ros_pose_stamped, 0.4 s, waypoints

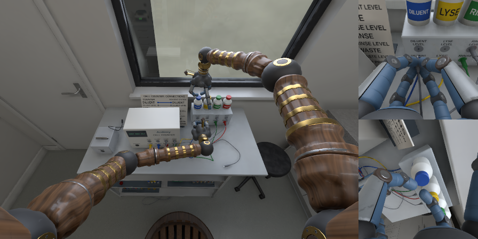R 882 -137 1092, -1 2 -100, 35 -94 -2, 13, tips 0 -16 163, 143 0 160, 0 16 163, -146 0 157. L 752 -139 931, 91 2 -41, 31 -70 64, 7, tips 0 13 179, 14 0 179, 0 -14 178, -13 0 179. Base. Head 0 50. Camera 118 1 1753, 64 0 -77, 0 -100 0
right_pose: {position: {x: 0.8819, y: -0.1370, z: 1.0916}, orientation: {x: -0.984, y: -0.178, z: 0.001, w: 0.011}}
right_gripper: {position: 0.0127}
right_thumb: {thumb_x: 0.0000, thumb_y: -0.0162, thumb_z: 0.1632}
right_index: {index_x: 0.1431, index_y: -0.0002, index_z: 0.1602}
right_middle: {middle_x: 0.0002, middle_y: 0.0160, middle_z: 0.1630}
right_ring: {ring_x: -0.1458, ring_y: 0.0000, ring_z: 0.1574}
left_pose: {position: {x: 0.7519, y: -0.1389, z: 0.9315}, orientation: {x: 0.773, y: 0.331, z: 0.502, w: 0.202}}
left_gripper: {position: 0.0073}
left_thumb: {thumb_x: 0.0000, thumb_y: 0.0131, thumb_z: 0.1793}
left_index: {index_x: 0.0143, index_y: 0.0000, index_z: 0.1785}
left_middle: {middle_x: -0.0001, middle_y: -0.0137, middle_z: 0.1783}
left_ring: {ring_x: -0.0128, ring_y: 0.0003, ring_z: 0.1789}
base: {forward: 0.0000, left: 0.0000, turn_left: 0.000}
head: {pan: 0.001, tilt: 0.874}

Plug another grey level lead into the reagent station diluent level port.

right_pose: {position: {x: 0.8802, y: -0.1403, z: 1.0778}, orientation: {x: -0.984, y: -0.178, z: -0.001, w: 0.008}}
right_gripper: {position: 0.0129}
right_thumb: {thumb_x: 0.0000, thumb_y: -0.0163, thumb_z: 0.1632}
right_index: {index_x: 0.1470, index_y: -0.0002, index_z: 0.1563}
right_middle: {middle_x: 0.0002, middle_y: 0.0159, middle_z: 0.1629}
right_ring: {ring_x: -0.1454, ring_y: 0.0000, ring_z: 0.1575}
left_pose: {position: {x: 0.7568, y: -0.1402, z: 0.9223}, orientation: {x: 0.775, y: 0.332, z: 0.499, w: 0.202}}
left_gripper: {position: 0.0000}
left_thumb: {thumb_x: 0.0000, thumb_y: 0.0022, thumb_z: 0.1732}
left_index: {index_x: -0.0004, index_y: 0.0020, index_z: 0.1698}
left_middle: {middle_x: -0.0017, middle_y: -0.0001, middle_z: 0.1706}
left_ring: {ring_x: 0.0022, ring_y: 0.0009, ring_z: 0.1700}
base: {forward: -0.0001, left: 0.0000, turn_left: 0.001}
